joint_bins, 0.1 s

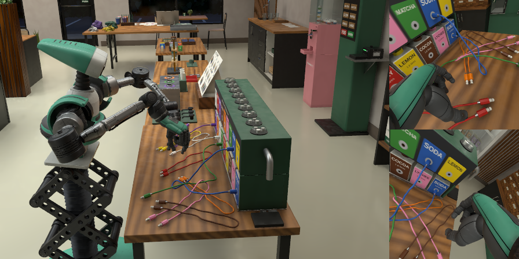R joints 115 84 -87 124 -107 81 -131, 471 -331 263, 1 -1 -100, 98 -18 1, 14, tips 15 27 124, 15 67 125, 6 43 74, -10 40 66, -22 39 60. L joints 105 48 -109 114 90 -30 34, 456 1 112, -24 -35 -91, -79 62 -3, 46, tips 15 -3 125, 15 -84 126, 6 -43 75, -10 -40 67, -22 -39 59. Torso joints 229. Base. Camera 480 -1735 875, 3 93 -36, 100 -4 -2

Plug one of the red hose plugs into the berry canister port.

128 128 128 128 128 128 128 37 128 128 128 128 128 128 128 128 128 128 128 128 128 128 128 120 123 129 124 133 131 118 108 128 127 128 128 129 128 128 128 128 128 128 128 128 128 128 128 128 128 128
